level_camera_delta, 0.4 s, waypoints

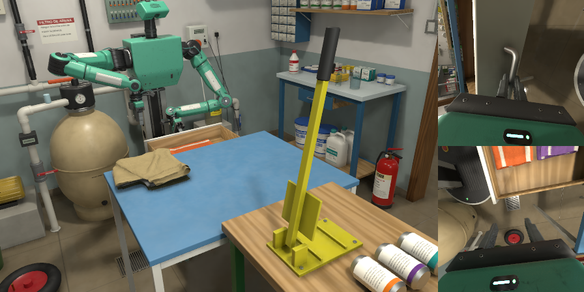R -478 649 1845, 0 100 0, 47 0 -88, 60. L -275 858 2069, 40 57 -72, -27 82 50, 12. Base. Camera 1586, -2 41 91, 100 5 0

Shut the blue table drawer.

R501501498500500500500 L580500355499500499488 B500500500
